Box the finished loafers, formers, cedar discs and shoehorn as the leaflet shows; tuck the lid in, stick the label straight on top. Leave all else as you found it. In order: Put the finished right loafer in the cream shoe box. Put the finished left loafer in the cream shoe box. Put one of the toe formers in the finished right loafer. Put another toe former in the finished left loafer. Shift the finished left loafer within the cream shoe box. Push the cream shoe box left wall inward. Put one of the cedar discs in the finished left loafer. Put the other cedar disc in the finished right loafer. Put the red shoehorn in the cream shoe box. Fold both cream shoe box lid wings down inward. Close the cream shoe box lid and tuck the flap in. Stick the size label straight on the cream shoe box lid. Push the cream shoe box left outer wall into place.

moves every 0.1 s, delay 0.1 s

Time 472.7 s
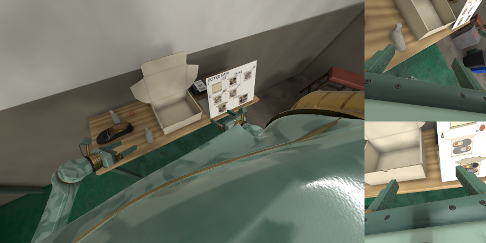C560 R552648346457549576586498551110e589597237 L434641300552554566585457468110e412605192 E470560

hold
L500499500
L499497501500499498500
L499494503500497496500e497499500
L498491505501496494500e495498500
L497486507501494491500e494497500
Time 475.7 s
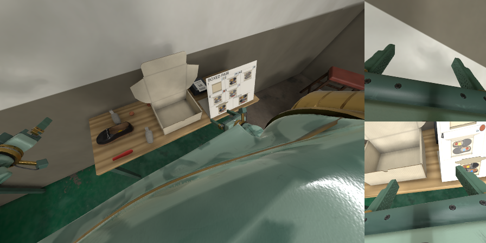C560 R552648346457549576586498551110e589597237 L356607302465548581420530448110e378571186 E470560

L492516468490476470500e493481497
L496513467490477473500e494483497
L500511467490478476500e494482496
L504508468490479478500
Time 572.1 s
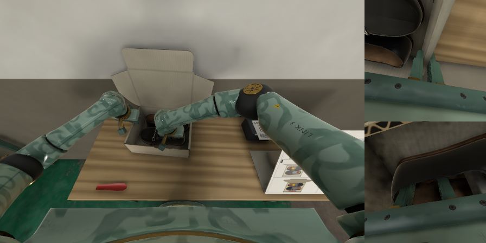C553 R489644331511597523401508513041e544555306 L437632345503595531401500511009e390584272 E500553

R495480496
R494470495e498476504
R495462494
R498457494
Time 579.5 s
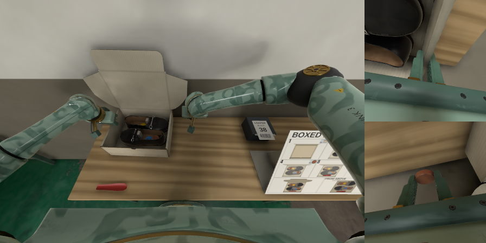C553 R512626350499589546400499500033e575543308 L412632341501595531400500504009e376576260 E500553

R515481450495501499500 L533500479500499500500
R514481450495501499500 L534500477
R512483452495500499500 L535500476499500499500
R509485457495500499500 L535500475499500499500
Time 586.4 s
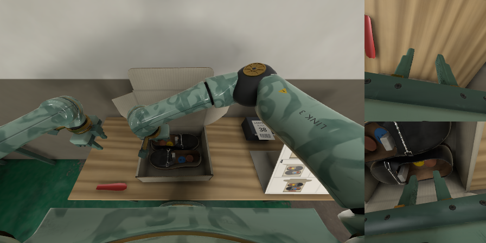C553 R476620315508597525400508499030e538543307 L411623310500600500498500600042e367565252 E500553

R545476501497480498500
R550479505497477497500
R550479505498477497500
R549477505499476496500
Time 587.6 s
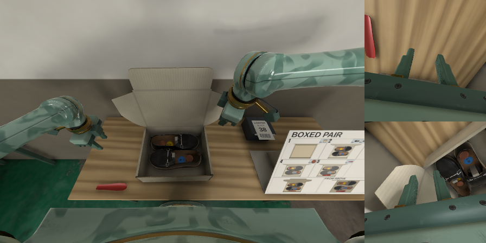C553 R538586319498597525460522411030e607525292 L411623310500600500498500600042e367565252 E500553

R546475504501473495500
R537481503502478495500
R525487502501485497500
R513493502500492498500
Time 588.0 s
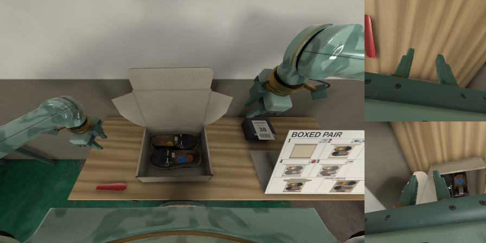C553 R555577320495596526496526403030e622527276 L410623310500600500498500600042e367565252 E500553

R505498501
hold
hold
R500499499 B499500500
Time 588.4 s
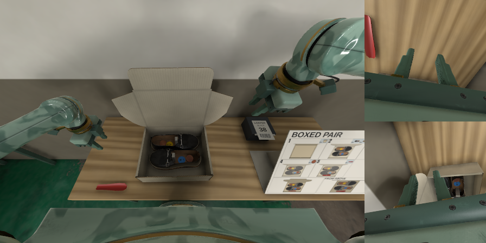C553 R558576320495597526501526403030e624527273 L411623310500600500498500600042e367565252 E500553

B491500501
B478501502
B464501503
B453501503
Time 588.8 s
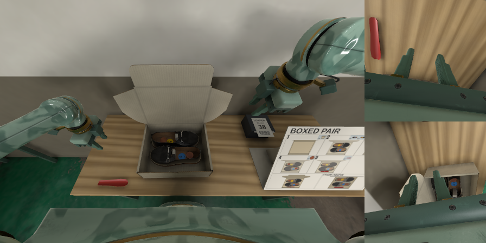C553 R558576320495597525501525403030e624527273 L410623310500600500498500600042e367564254 E500553

B448501504
B449501504
B455502503
B465501503
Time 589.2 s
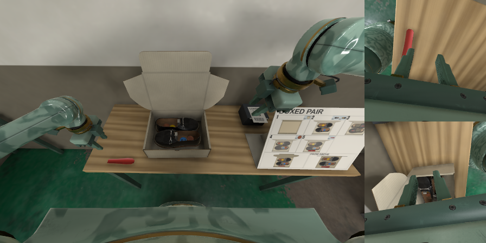C553 R558576320495597526501526403030e624527276 L410623310500600500498500600042e367565255 E500553

B479500502
hold
hold
hold
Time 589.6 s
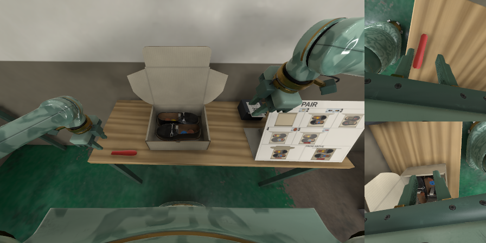C553 R558576320495596526501526403030e624527273 L410623310500600500498500600042e367564252 E500553

hold
R500499498 L500499498
hold
hold
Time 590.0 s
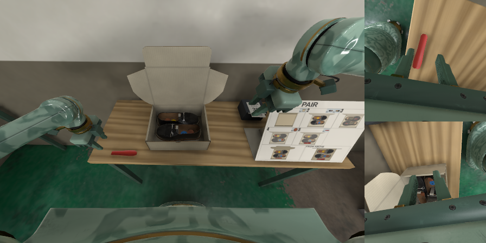C553 R558576320495597526501526403030e624527273 L410623310500600500498500600042e367565253 E500553

hold
hold
L500510499
L500522499500501500500
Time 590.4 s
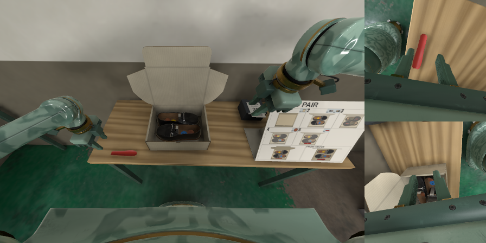C553 R558576320495597526501526403030e624527273 L410624310500600500498500600042e367565253 E500553

L500531498500502500500
L500535497500502500500
L499534497501502500500
L500531498
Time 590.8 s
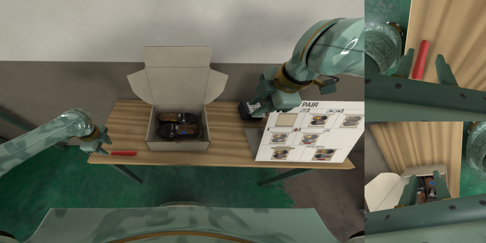C553 R558576320495597526501526403030e624527273 L410638309500600499501501600042e369570251 E500553

L500525499
L500518500500500500500
L500509500
L500502500
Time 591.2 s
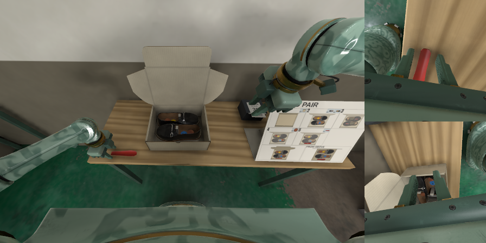C553 R558576320495597526501526403030e624527273 L410648309500600500502500600042e372576250 E500553

hold
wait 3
L500501500
L500503500
L500504499
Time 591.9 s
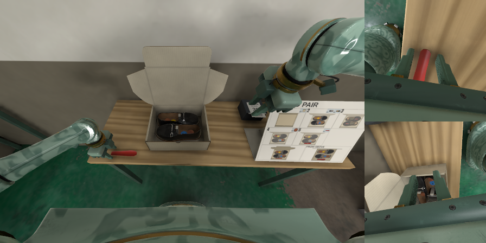C553 R558576320495597526501526403030e624527273 L410649309500600500502500600042e372576250 E500553

L500504500
L500504500
L500504500
L500500500
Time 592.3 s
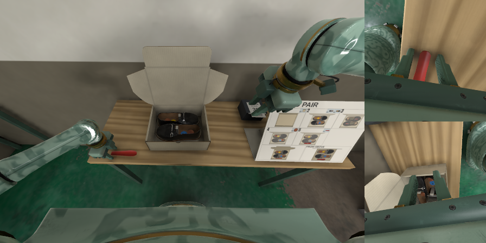C553 R558576320495597526501526403030e624527273 L410650309500600500502500600042e373577250 E500553

hold
hold
hold
hold
hold
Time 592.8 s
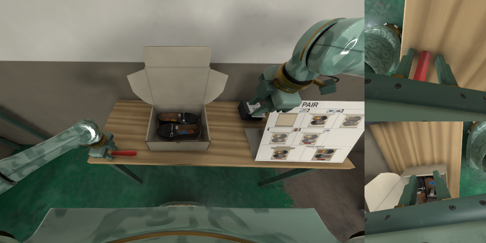C553 R558576320495597526501526403030e624527273 L410650309500600500502500600042e373577250 E500553

L500500499501500500460
L500499499501500500460
L500499500500500500475
hold
